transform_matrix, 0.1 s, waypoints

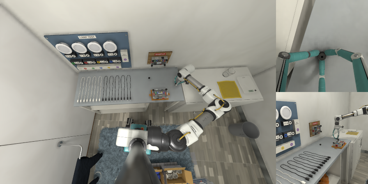R 620 -380 13, 0 0 -100, 0 100 0, 17, tips 0 -14 199, 12 7 199, -14 8 199. Base. Camera 107 3 1043, 34 4 -94, 10 -99 0
matrix: -1.000 -0.002 -0.001 0.620 -0.002 1.000 0.002 -0.380 0.001 0.002 -1.000 0.013; gripper: 0.017; thumb: 0.000 -0.014 0.199; index: 0.012 0.007 0.199; middle: -0.014 0.008 0.199
base: 0.000 0.000 0.000

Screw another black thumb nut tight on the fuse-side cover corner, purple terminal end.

gripper: 0.002; thumb: 0.000 -0.002 0.195; index: -0.004 -0.003 0.192; middle: 0.002 -0.001 0.193
